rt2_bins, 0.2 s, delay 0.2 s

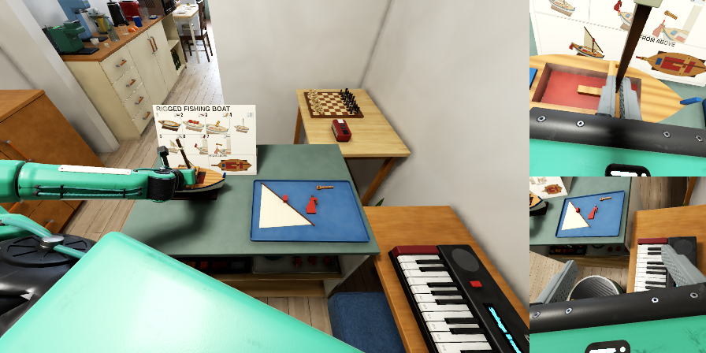R 381 -437 436, 52 55 -66, 60 -78 -18, 110. L 496 496 134, 75 31 -58, 39 -92 2, 7. Base. Head 23 48. Camera 125 31 686, 62 26 -74, 39 -92 0

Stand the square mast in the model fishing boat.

0 128 128 128 128 128 128 0 128 127 126 136 128 128 255 128 128 128 128 128
